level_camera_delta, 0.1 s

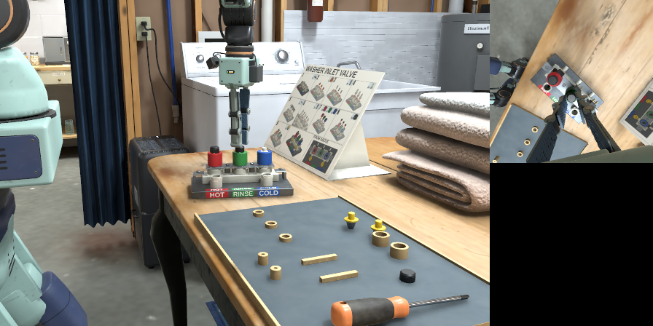R -13 226 1116, -1 100 0, 40 0 91, 24. Camera 1112, 0 25 97, 100 0 0

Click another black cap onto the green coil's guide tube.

R500500500500500500507
